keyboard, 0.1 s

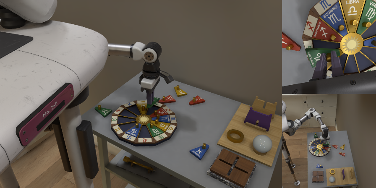R 44 656 910, 0 100 0, -37 0 -93, 11. Base. Camera 1609, 0 57 82, 100 -1 0

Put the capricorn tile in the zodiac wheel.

> d1 s1 e2 x11
